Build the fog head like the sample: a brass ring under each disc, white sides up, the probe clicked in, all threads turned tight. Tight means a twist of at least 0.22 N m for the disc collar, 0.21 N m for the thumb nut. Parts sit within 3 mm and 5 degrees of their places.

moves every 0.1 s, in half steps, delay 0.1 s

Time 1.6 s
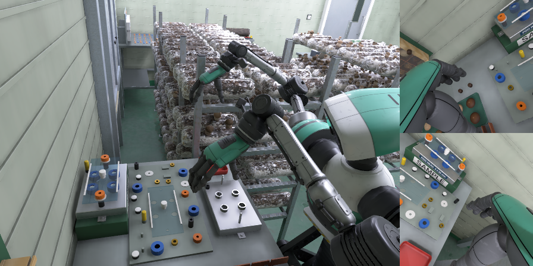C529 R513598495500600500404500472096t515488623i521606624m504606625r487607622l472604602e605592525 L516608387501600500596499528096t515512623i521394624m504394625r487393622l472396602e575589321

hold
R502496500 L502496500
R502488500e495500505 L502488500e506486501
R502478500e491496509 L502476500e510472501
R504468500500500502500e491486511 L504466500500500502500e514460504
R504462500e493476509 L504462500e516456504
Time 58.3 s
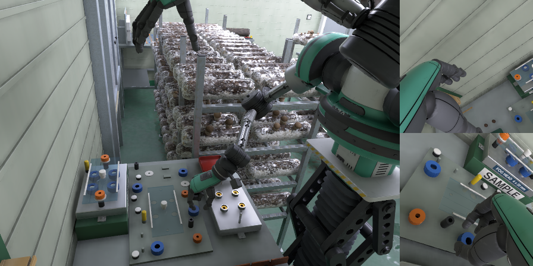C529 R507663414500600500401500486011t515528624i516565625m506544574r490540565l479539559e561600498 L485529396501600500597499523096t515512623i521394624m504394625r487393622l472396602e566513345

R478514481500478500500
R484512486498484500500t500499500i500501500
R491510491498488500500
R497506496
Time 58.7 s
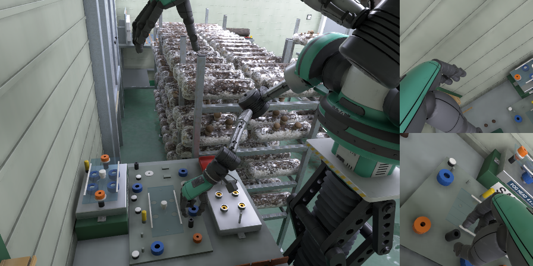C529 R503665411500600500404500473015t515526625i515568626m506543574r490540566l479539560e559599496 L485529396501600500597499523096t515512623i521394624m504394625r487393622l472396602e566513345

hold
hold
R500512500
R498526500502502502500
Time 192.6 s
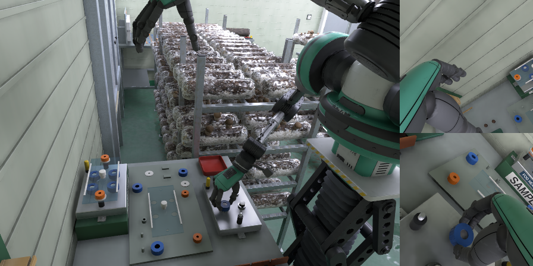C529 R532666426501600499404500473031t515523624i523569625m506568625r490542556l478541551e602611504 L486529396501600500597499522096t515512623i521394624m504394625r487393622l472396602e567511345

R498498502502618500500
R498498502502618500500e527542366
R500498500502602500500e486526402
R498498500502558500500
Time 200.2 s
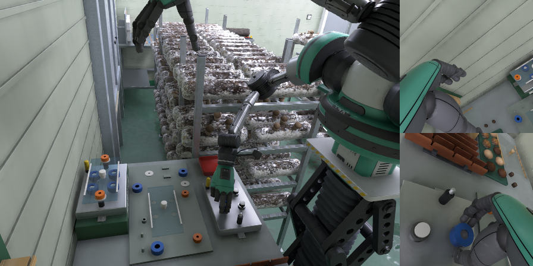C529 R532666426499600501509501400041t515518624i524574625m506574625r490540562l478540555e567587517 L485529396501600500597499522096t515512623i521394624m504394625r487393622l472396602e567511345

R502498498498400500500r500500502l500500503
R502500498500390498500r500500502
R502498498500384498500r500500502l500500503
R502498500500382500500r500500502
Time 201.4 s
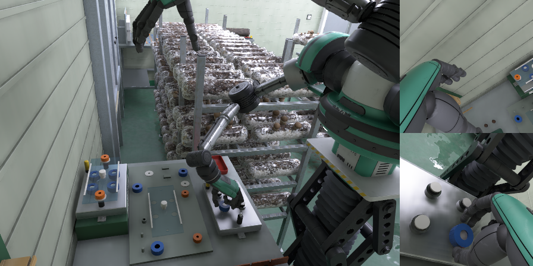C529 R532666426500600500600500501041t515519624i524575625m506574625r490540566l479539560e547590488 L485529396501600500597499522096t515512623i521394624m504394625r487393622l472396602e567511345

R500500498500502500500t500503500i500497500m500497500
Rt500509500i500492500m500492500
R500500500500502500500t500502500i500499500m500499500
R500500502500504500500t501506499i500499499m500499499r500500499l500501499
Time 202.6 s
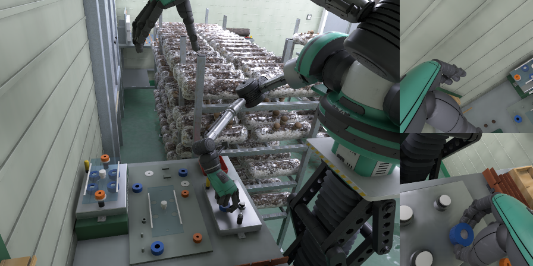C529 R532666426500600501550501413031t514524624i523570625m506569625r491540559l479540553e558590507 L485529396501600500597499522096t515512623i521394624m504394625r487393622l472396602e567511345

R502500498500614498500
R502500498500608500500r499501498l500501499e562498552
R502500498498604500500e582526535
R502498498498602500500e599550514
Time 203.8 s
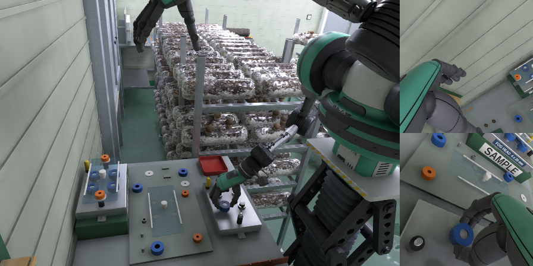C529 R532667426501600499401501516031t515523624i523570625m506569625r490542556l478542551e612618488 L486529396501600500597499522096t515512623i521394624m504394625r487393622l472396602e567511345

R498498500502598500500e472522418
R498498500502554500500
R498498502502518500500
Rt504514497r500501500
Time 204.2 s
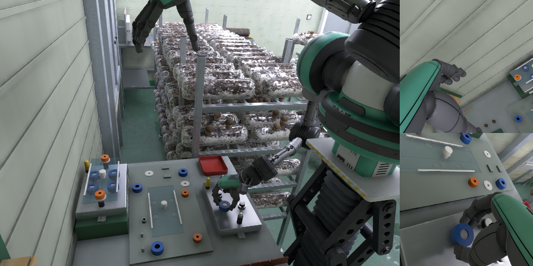C529 R532666426500600500418500557031t514523624i523570625m506569625r490542556l478542551e609621477 L485529396501600500597499522096t515512623i521394624m504394625r487393622l472396602e567511345

hold
R500500500500500500500
hold
hold
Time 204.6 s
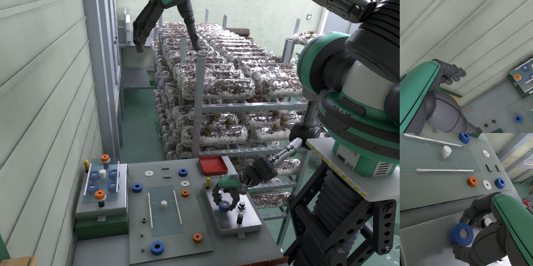C529 R533666426500600500418500557031t515524624i523570625m506569625r490543556l478542551e609621477 L485529396501600500597499522096t515512623i521394624m504394625r487393622l472396602e567511345

hold
hold
Rt501514497
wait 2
R498498502500454500500t501510498i500496500m500496499
R496498501500408500500t500503500i500499500m500499500
R496498500500384502500t500499500i500501500m500501500e461456638
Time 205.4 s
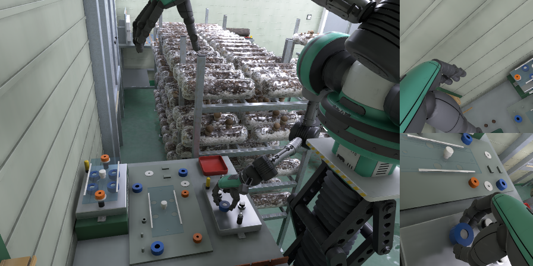C529 R532666426500600500405500530032t515523624i523570625m506569625r490543556l478542551e607618488 L486529396501600500597499522096t515512623i521394624m504394625r487393622l472396602e567511345

R498498500500382502500t500499500i500502500m500502500
R500498498500382502500t500499500i500502500m500503500
R500498496498382500500t500499500i500502500m500503500
R500498498498386500500i500501500m500502500
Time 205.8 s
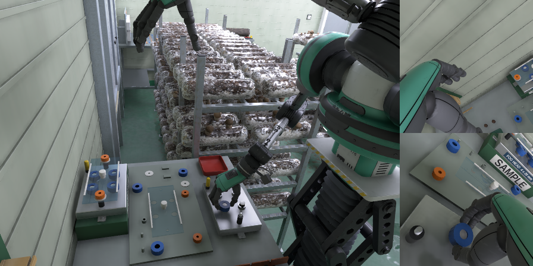C529 R532667426500600501414500449037t516520624i523572625m506572625r490543556l478542551e593605512 L485529396501600500597499522096t515512623i521394624m504394625r487393622l472396602e567511345

R500498500498390500500
R502498502498398500500
R500498504498406500500e412436509
R498498504498410500500t499500500
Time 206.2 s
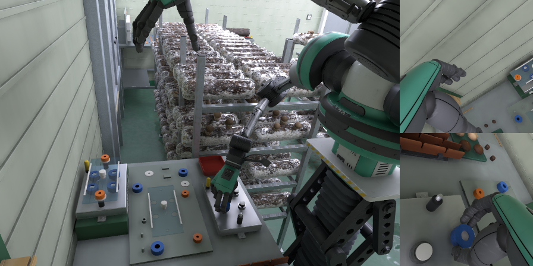C529 R532667426500600501470501404038t516520624i523573625m506573625r490543556l478542551e574590519 L485529396501600500597499522096t515512623i521394624m504394625r487393622l472396602e567511345

R496498501498408500500t499499500i500501500m500501500r500498504l500500503
R500498498498404500500m500502500r500499503l500499503
R502498496498396500500i500501500r500497504l501497504
R502498498498388500500i500501500r500499506l501498504
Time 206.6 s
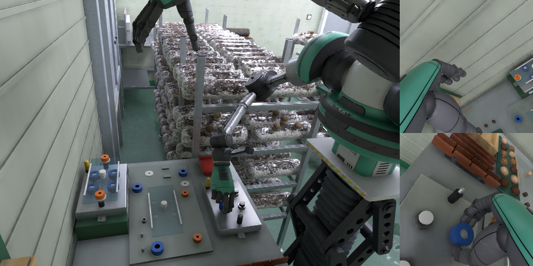C529 R532667426499600500537501407040t515519624i523574625m506574625r490541560l478540554e563589512 L485529396501600500597499522096t515512623i521394624m504394625r487393622l472396602e567511345

R502498498500382500500r500499505l500500503
R500498500500382500500l500500503
R500498500502382500500r500500502
R500498500502386500500e444488414
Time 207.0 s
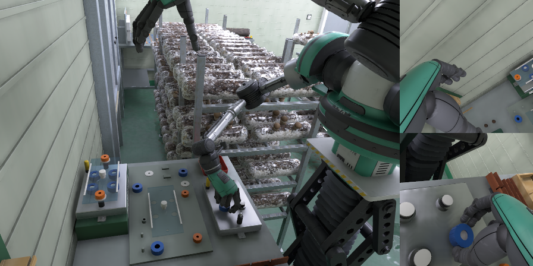C529 R532666426500600499594500465041t515519624i523574625m506575625r490540565l478539558e552592495 L485529396501600500597499522096t515512623i521394624m504394625r487393622l472396602e567511345

R500498500502420500500l501500501
R500498502502464500500
hold
Rl500500501
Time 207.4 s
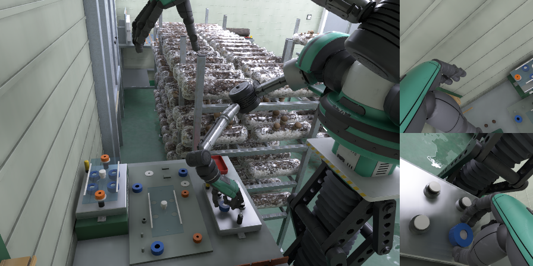C529 R532666426500600500600500501041t515519624i523574625m506575625r490540566l479539559e547590488 L485529396501600500597499522096t515512623i521394624m504394625r487393622l472396602e567511345

R500500500
hold
Rt500505500i500497501m500497501
Ri500491501m500491501
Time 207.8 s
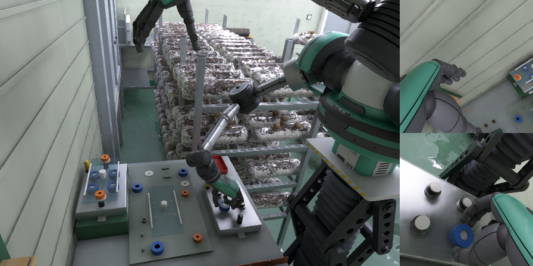C529 R532666426500600500600500500040t515519624i523574625m506575625r490540566l479539560e547590488 L485529396501600500597499522096t515512623i521394624m504394625r487393622l472396602e567511345

R500500500500502500500t500505500i500496500m500496500
Rt500499500i500494500m500494500
R500500500500504500500t500505499i500496499m500498499
Rt501511498i499494499m500496499r500500498l500500498
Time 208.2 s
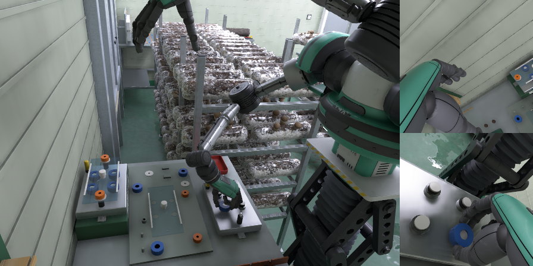C529 R532666426500600500600500499033t515521625i524569626m506569626r490540566l479539560e547590488 L485529396501600500597499522096t515512623i521394624m504394625r487393622l472396602e567511345

R500500500500520500500t501517496i499492497m500494497r500500497l501500497
R500500500500560500500i499492498
R500500500500598500500i499491498m500493498r500500497l501501497e535500571
R500498500500614498500t502515497r500500497
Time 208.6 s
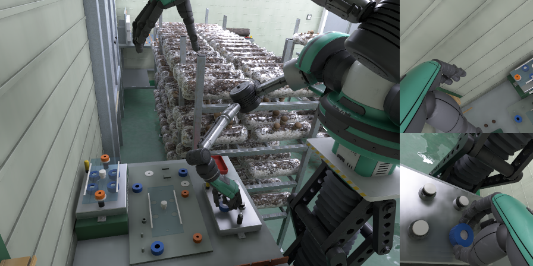C529 R532666426500600500596500471031t514523624i524569625m507568625r490540563l479539557e551591496 L485529396501600500597499522096t515512623i521394624m504394625r487393622l472396602e567511345

R500498500498616498500l500500498
R500500498498614500500m499493498r500500497l500500498
R500498498500602500500
R500498500498574500500t503515497r500501497l500501498
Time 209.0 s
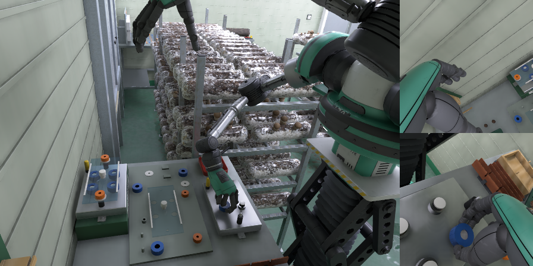C529 R532667426500600501537500407031t514523624i524568626m506568625r491540559l479540554e562589512 L486529396501600500597499522096t515512623i521394624m504394625r487393622l472396602e567511345

R500498500498548500500
R500500500500536500500
R500500500500534500500r499501499l500501498
R500498500500534500500
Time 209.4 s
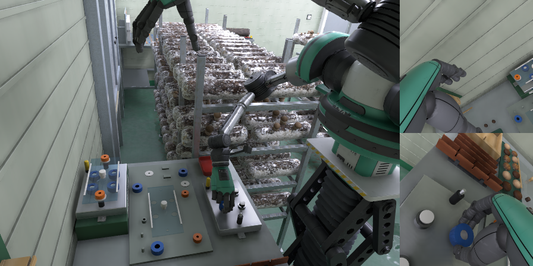C529 R532667426501600500510500400030t515523624i524568626m506568625r491541557l479541552e566587516 L485529396501600500597499522096t515512623i521394624m504394625r487393622l472396602e567511345

R500498500500534500500e525508511
R500500498500550500500t503516497r500501499e549528510
R502500498500574500500e580548506
R502498500500594500500
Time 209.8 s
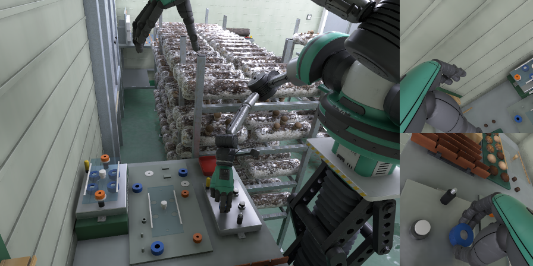C529 R532667426500600500470500405031t515522625i524568626m506568625r490542556l478542551e576592519 L485529396501600500597499522096t515512623i521394624m504394625r487393622l472396602e567511345

R500498500500606500500e604570477
R498498500500610500500
R498498502500614500500
R498498502502618500500
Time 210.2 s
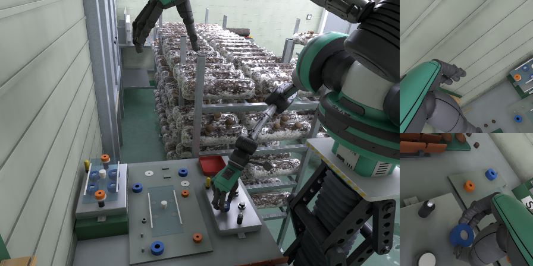C529 R532667426501600499418500443030t513523625i524568626m506568625r490542556l478542551e598607510 L485529396501600500597499522096t515512623i521394624m504394625r487393622l472396602e567511345

R498500502502620500500t508516497r500501500
R500500498500462500500e465474540
Rt512516497m500496499
hold
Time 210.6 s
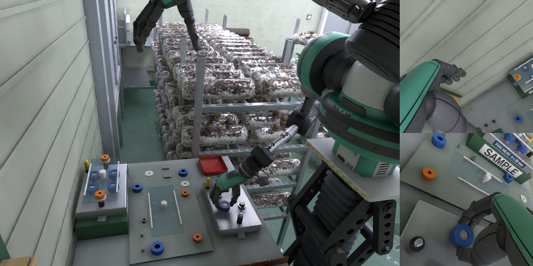C529 R532667426500600500408500461030t517522625i524568626m505566625r490543556l478542551e600609507 L486529396501600500597499522096t515512623i521394624m504394625r487393622l472396602e567511345

Rt503517496
hold
R502498496502500500500t498516496
hold
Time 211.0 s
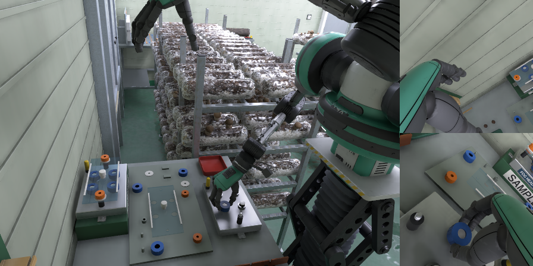C529 R531667427500600499410500456030t519522625i524569626m506566625r490543556l478542551e599608509 L485529397501600500597499522096t515512623i521394624m504394625r487393622l472396602e567511345

hold
hold
R503500494498496500500t499511498i499494499m500498499
R503498492498488500500t500503500i500499500m500499500
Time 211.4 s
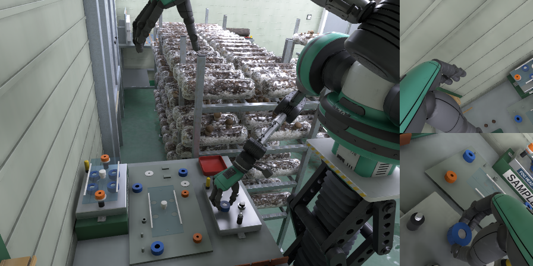C529 R531667427500600499410500456030t518522625i524569626m506566625r490543556l478542551e599608509 L485529397501600500597499522096t515512623i521394624m504394625r487393622l472396602e567511345

R503498492500462500500t500499500i500501500m500501500
R503500492500434500500t500499500i500501500m500501500
R502502496500420500500t500499500i500502500m500502500
R502500500500424500500t500498500i500503500m500502500
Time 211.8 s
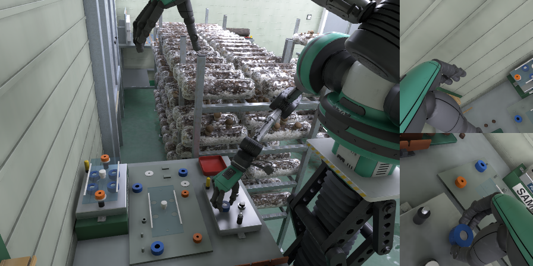C529 R532667425500600499429499430034t518520625i524570626m505569626r490543556l478542551e588600516 L486529396501600500597499522096t515512623i521394624m504394625r487393622l472396602e567511345

R498498504500452500500t499494500i500507500m500508500r500499502l500499501
Rt498494499r500498504l501497503
R502500500t497498499r500499503l500498505
Rt498501499i500501499r500499506
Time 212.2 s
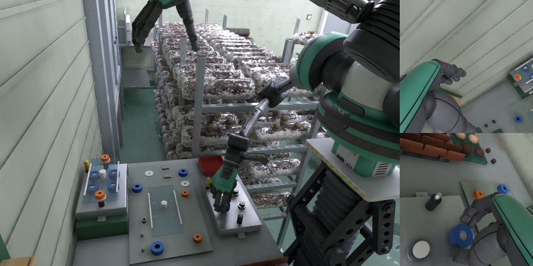C529 R531666426501600499451499413047t517515625i524576626m506576626r490541559l479540553e581595519 L485529396501600500597499522096t515512623i521394624m504394625r487393622l472396602e567511345

Rt499503500m501500500l500500502
Rr500499505l501500502
Rt499501500r500500502
R502502500r500500502l500500502
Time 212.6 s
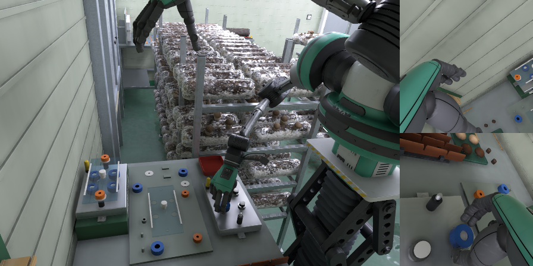C529 R532667426501600499451500413044t516517624i524577625m506576626r490540565l479539557e581595519 L485529396501600500597499522096t515512623i521394624m504394625r487393622l472396602e567511345

Rl500500502
hold
Rl500500502
hold
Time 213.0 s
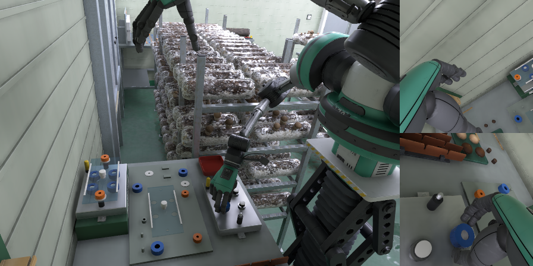C529 R532667426501600499451500413044t515517624i524577625m506576626r490540566l478539560e582595519 L485529396501600500597499522096t515512623i521394624m504394625r487393622l472396602e567511345

Rt500505500i500495500m500494499
R498498502t500511500i500489500m500489499
Rt500505500i500495500m500495500
Rt501508498m500498499r500500499l501500499
Rt502520494i499494498m499493497r500500497l501500497
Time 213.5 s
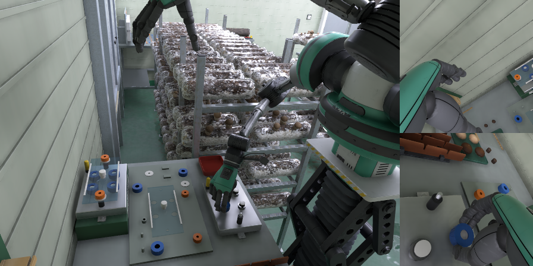C529 R532667426501600499451500413034t515522624i524571625m507570625r490540566l479539560e582595519 L485529396501600500597499522096t515512623i521394624m504394625r487393622l472396602e567511345

Rt503532489i498487496m499486494
Rt503531489i498486496r500500497l501500497
Rt503533488i498484495m500484494r500500497l501500497
R498498498500506500500
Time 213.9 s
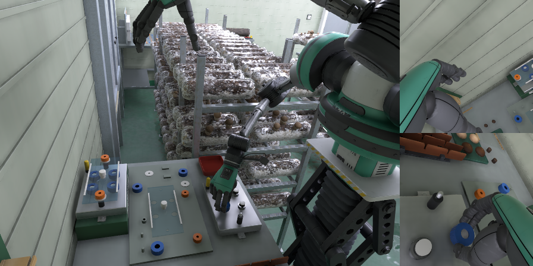C529 R532667426501600499451500413030t515525624i524570625m506569624r490540562l479539556e582595519 L485529396501600500597499522096t515512623i521394624m504394625r487393622l472396602e567511345

R498498498500518500500i498484496m500484494r500500497l500500498
R498496498500526500500r500500497l500500498
R498498500500528500500
R496498500500528500500t506533488r499501498l500501498
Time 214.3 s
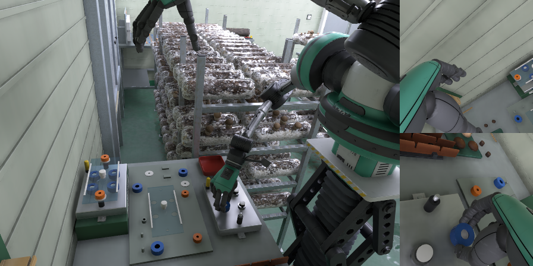C529 R532667426501600499439500421029t512524624i524568625m507569625r491540559l479539553e586598517 L486529396501600500597499522096t515512623i521394624m504394625r487393622l472396602e567511345

R496498500500528500500
R496498501500526500500t509534488i498486496m498483494r500501498
R496498501500520502500
R496498501500514502500t512534488r500501499l500501499
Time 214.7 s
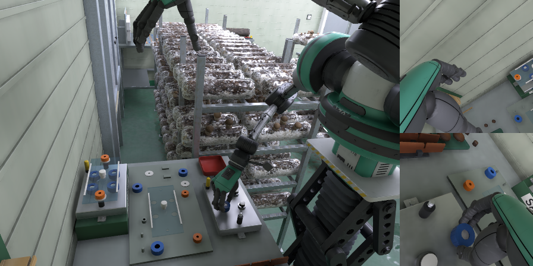C529 R532667426501600499426500433029t509525624i524567625m507569625r490541557l479540552e590602515 L486529396501600500597499522096t515512623i521394624m504394625r487393622l472396602e567511345

R496498501500512500500t513533488i497487496
R494498501500510500500t513532489i497488497m499484494r499501499
R496498501500510500500t514531490r499502499l500501500
R500500500500498500500t514531489
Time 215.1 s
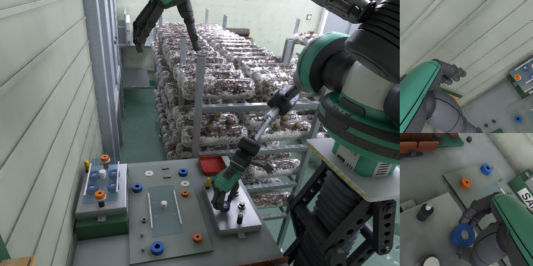C529 R532667426501600498423500436029t510524624i524568625m506569625r490543556l478542551e592603514 L486529396501600500597499522096t515512623i521394624m504394625r487393622l472396602e567511345

Ri498488496
hold
hold
hold
Rt509519495i498492498m499491497
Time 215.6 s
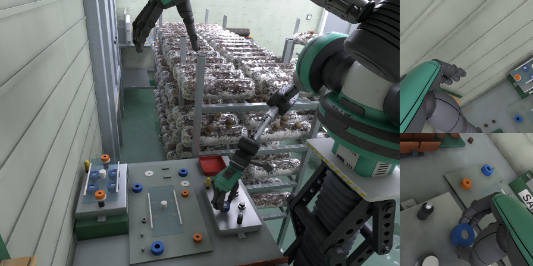C529 R532667426501600499425500434030t511524624i524568625m506569625r489543556l478542551e591602515 L485529396501600500597499522096t515512623i521394624m504394625r487393622l472396602e567511345

Rt502503500i500499500m500498500
Rt500499500i500501500m500501500
Rt500499500i500502500m500501500
Rt501499500i500502500m500502500
Rt501498500i500503500m500502500
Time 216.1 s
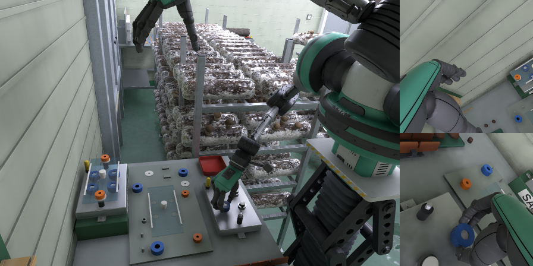C529 R532667426501600499424500435034t510522624i524570625m506571625r489543556l478542551e592602515 L485529396501600500597499522096t515512623i521394624m504394625r487393622l472396602e567511345

Rt503492500i500507500m500507500r500498502l500499502
Rt504493500r500499503l500499503
R500498500t503496500m500504500r500498506l501498505
Rl501499503
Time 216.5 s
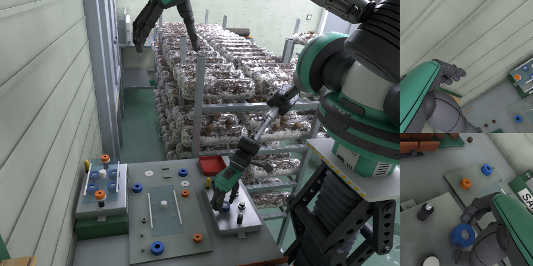C529 R532667426501600499424500435047t514515624i524577625m506578625r490542559l478541554e592603515 L485529396501600500597499522096t515512623i521394624m504394625r487393622l472396602e567511345

hold
Rr500500502l501499503
R500494500500502500500r500500502
R500480500500506500500t501501500
R497462506500510500500r500500502l500500502
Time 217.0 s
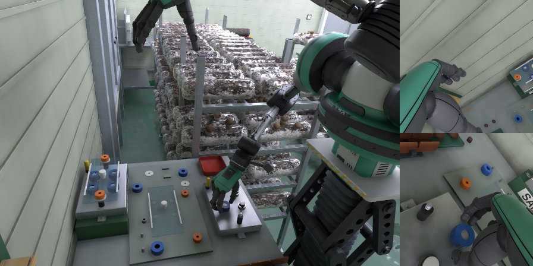C529 R532666426501600498424500436047t514515624i524577625m506578625r490541564l479539558e592602515 L485529396501600500597499522096t515512623i521394624m504394625r487393622l472396602e567511345

R490446515502514500500
R478440531502520500500
R461446556500526500500r500499501
R446460574500528500500
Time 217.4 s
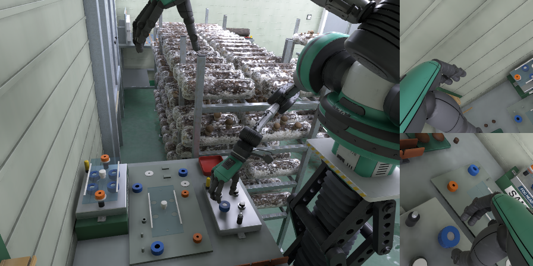C529 R528654432501600499415500448047t515516624i524577625m506578625r490541565l478539560e592599519 L485529396501600500597499522096t515512623i521394624m504394625r487393622l472396602e567511345

R437480585502528500500
R434498589502530500500
R434510589502530500500
R435518587502530500500
